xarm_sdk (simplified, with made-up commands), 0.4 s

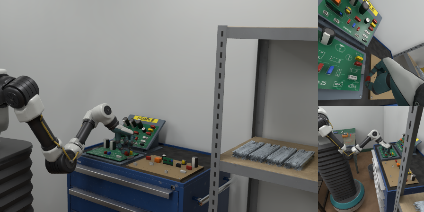R 494 -380 47, -7 -16 -98, 82 -57 4, 5, tips 15 33 124, 16 62 126, 7 44 65, -10 42 59, -21 41 53. Base. Camera -1160 -1129 590, 93 33 -18, 34 -94 3
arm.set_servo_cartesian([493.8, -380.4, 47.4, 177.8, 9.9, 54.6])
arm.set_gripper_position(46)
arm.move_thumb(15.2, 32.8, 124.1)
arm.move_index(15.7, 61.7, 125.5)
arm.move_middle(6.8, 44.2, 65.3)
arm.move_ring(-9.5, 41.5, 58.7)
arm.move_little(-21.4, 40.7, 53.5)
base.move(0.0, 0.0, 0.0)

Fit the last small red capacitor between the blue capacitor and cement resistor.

arm.set_servo_cartesian([517.5, -313.9, 40.7, 177.9, 9.4, 70.6])
arm.set_gripper_position(0)
arm.move_thumb(16.0, 39.1, 122.3)
arm.move_index(16.3, 55.1, 123.3)
arm.move_middle(6.7, 44.2, 65.2)
arm.move_ring(-9.6, 41.6, 58.4)
arm.move_little(-20.7, 40.4, 53.7)
base.move(0.0, 0.2, 0.0)
